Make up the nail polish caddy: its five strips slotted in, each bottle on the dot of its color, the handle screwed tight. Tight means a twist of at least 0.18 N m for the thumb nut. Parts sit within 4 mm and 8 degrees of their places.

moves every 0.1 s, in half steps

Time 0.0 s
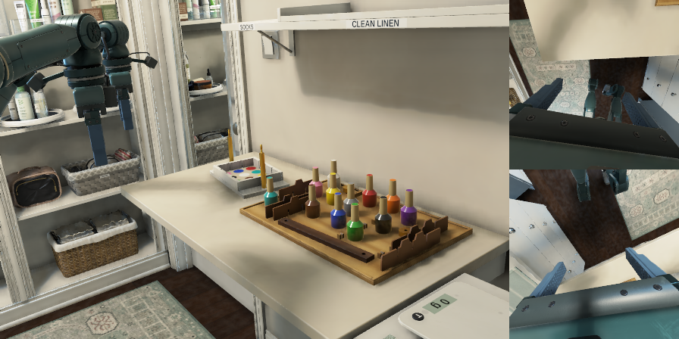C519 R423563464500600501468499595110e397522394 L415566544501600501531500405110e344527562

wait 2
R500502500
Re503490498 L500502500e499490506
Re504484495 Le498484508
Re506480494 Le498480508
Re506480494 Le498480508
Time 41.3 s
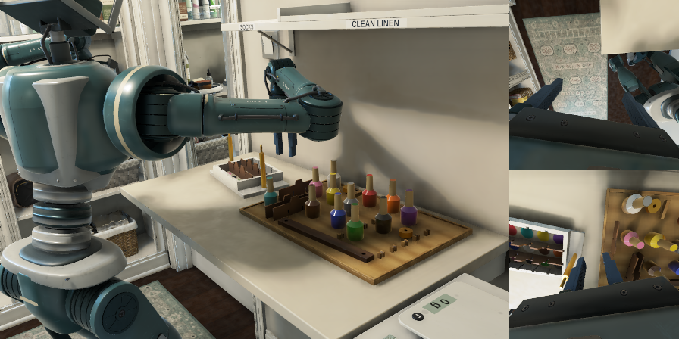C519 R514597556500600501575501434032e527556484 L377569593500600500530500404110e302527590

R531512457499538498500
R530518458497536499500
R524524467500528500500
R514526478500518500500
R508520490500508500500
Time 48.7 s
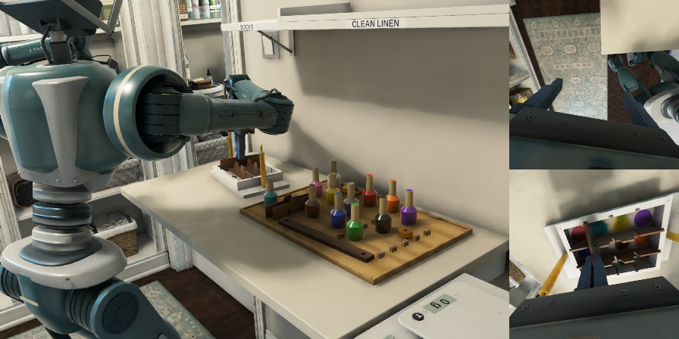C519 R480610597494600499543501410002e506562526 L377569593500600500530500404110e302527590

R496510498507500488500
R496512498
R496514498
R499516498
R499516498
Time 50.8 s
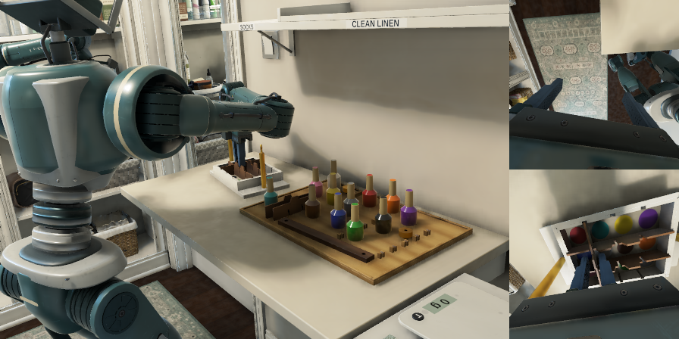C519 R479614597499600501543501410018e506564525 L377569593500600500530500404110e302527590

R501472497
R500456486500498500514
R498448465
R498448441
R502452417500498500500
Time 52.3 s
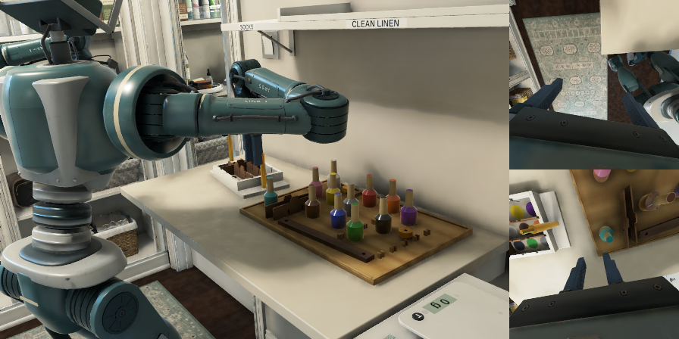C519 R493594532500600501551501414032e528553469 L377569593500600500530500404110e302527590

R550522410498496501500
R547532423
R537538441497498499500
R523536465
R510526486
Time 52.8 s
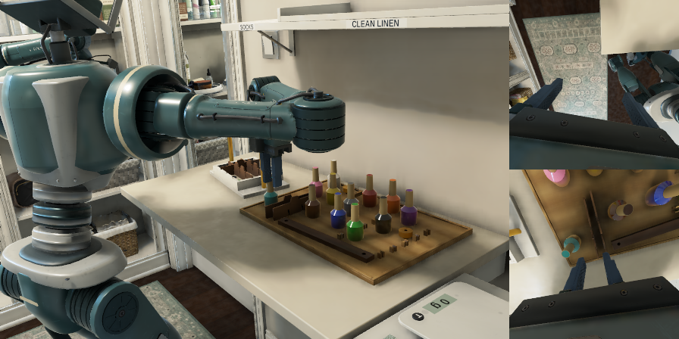C519 R502602516500600500552500415032e522550444 L377569593500600500530500405110e302527590

R504512495
hold
hold
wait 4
R500508500500500500478
R500518500
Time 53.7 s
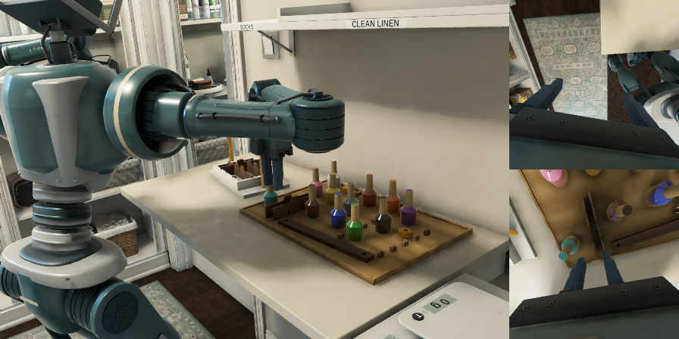C519 R503604516500600500552500415032e522550443 L377569593500600500530500404110e302527590

R500522500
R500522500
R499526498
R499530498
R500530500
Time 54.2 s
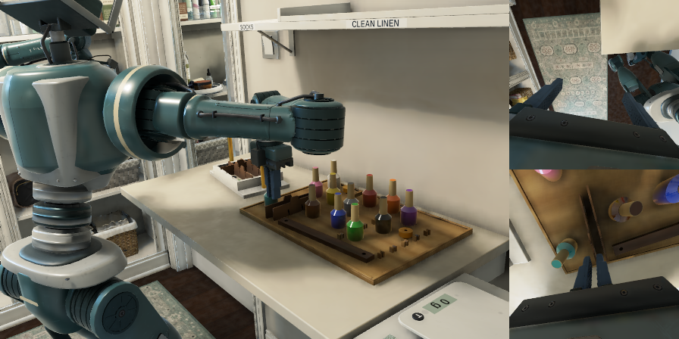C519 R503611515500600500552500415010e522551443 L377569593500600500530500404110e302527590

R501530502
R500528500
R499524498
R500514500
hold
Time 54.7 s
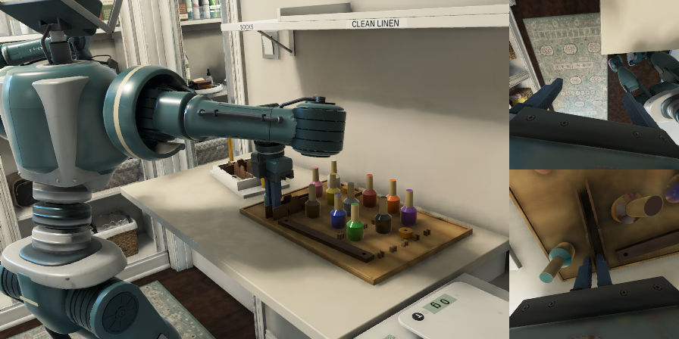C519 R503617515500600500552500415010e522552443 L377569593500600500530500404110e302527590

hold
R500498500502500499490
hold
R500500500500500500500
hold
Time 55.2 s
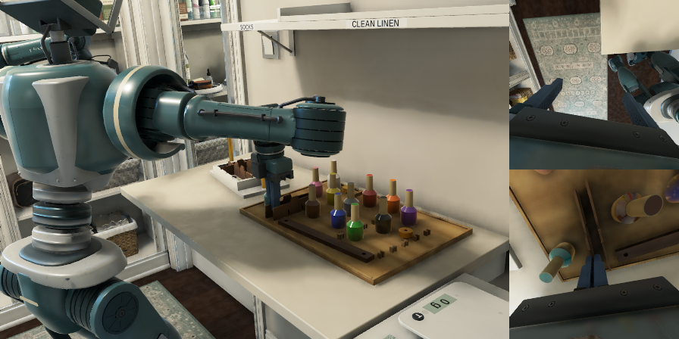C519 R503617515500600500552500414002e522552443 L377569593500600500530500404110e302527590

R500498500
R500484500
R500466500
R499448503
R497436507
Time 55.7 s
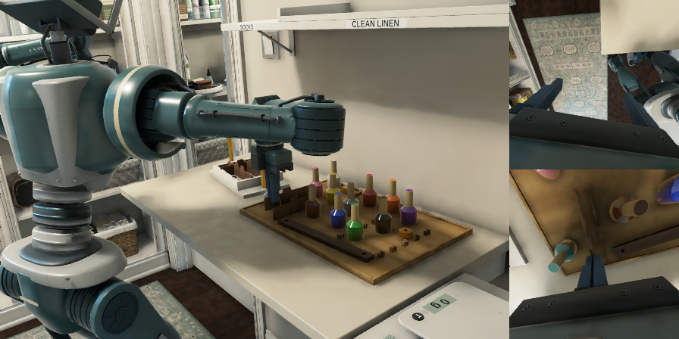C519 R503610516500600500552500415002e522551443 L377569593500600500530500404110e302527590

R491426523500502500500
R483420543
R477424562500502500500
R470436573500502500500
R466448581500504500500e518500616
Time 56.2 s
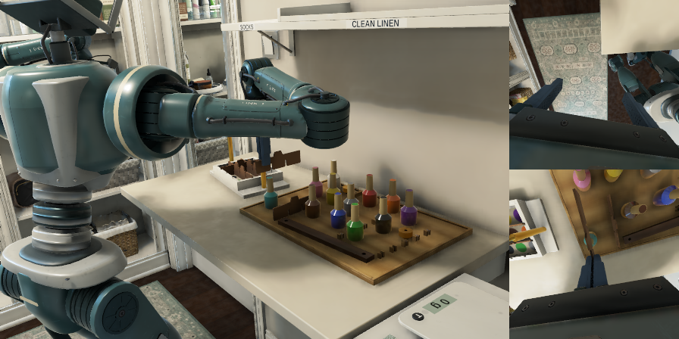C519 R498591528500600500551500414002e527552460 L377569593500600500530500404110e302527590

R463458588501504502500e507484618
R463470592501504502500e501474608
R463480595e494466605
R461490596502504499500e483472601
R461498596502504499500
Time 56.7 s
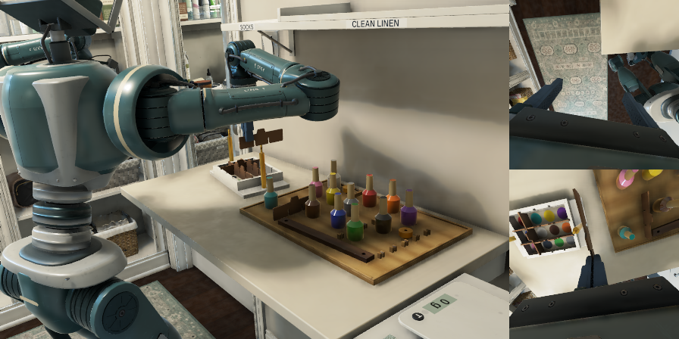C519 R488583553499600500548500412002e527546490 L377569593500600501530500404110e302527590

R462510593503504501500
R462524593503504501500
R464540590
R467552580500502500500
R475564563501502502500
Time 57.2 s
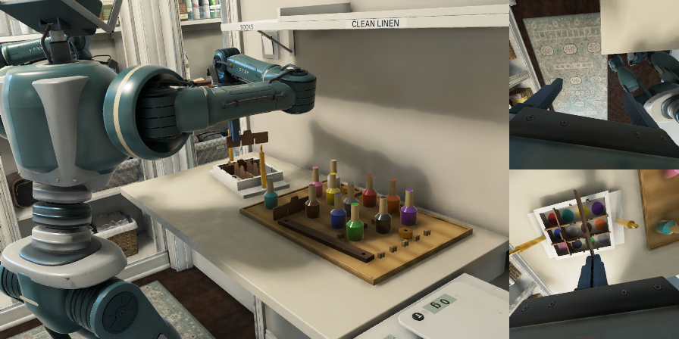C519 R479589575499600500545501411002e518548513 L377569593500600501530500404110e302527590

R483570546503502501500
R491558526
R497540509
R501522502
hold
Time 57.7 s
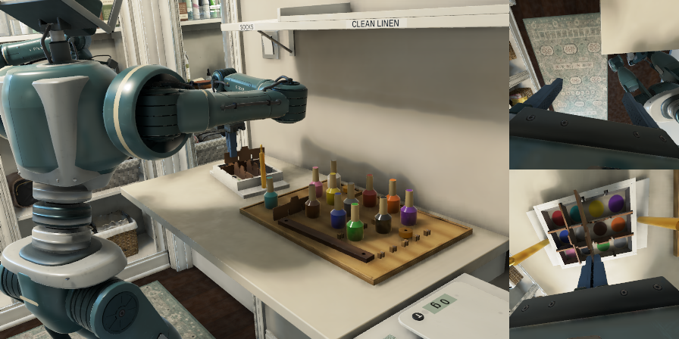C519 R475603583499600501544501410002e514554518 L377569593500600500530500404110e302527590

hold
hold
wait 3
R499500498498500504500
R496502498495500511500
R496506498493500512500
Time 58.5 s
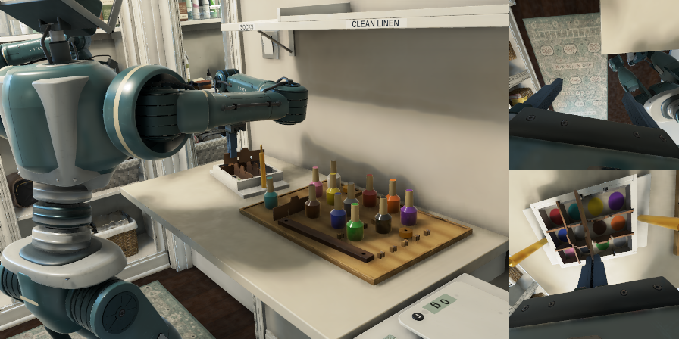C519 R475604583494600499544502410002e514555518 L377569593500600500530500404110e302527590

R499510498
R499512498
R500512500
R500512500
R500512500
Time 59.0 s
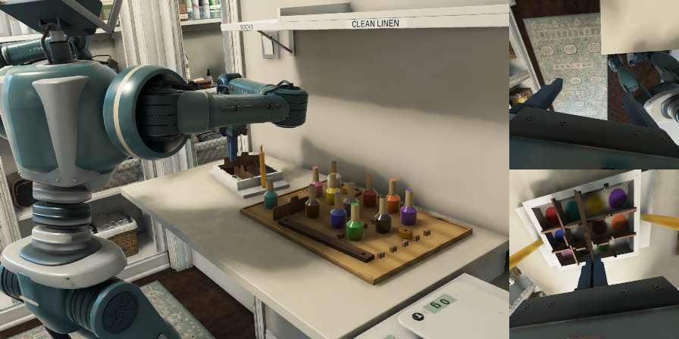C519 R475607583493600498544501410002e514557517 L377569593500600500530500404110e302527590

R500512500
R500512500
R500512500
R503512501
R504512502
